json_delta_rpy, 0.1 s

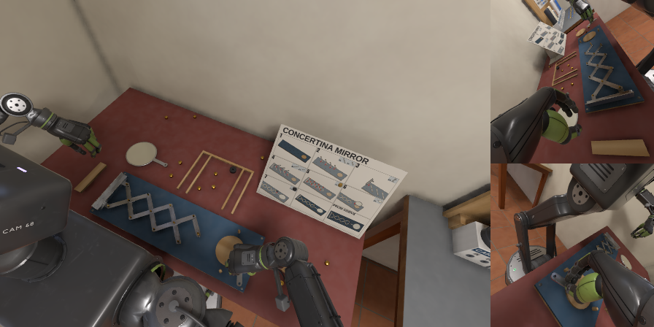R 183 -282 88, -2 4 -100, -38 92 4, 0, tips 15 39 123, 22 52 124, 6 57 125, -10 43 56, -22 41 51. L 293 359 160, 1 0 -100, -35 94 0, 22, tips 15 -29 124, 24 -65 125, 6 -66 125, -10 -40 66, -22 -39 60. Base. Camera 77 -300 838, 52 18 -84, 41 -91 6

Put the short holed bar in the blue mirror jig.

{"right": {"position": {"x": 1.0, "y": 7.5, "z": 0.3}, "rotation": {"roll": -0.1, "pitch": 0.0, "yaw": 4.1}}, "left": {"position": {"x": 0.3, "y": 0.1, "z": -0.1}}}
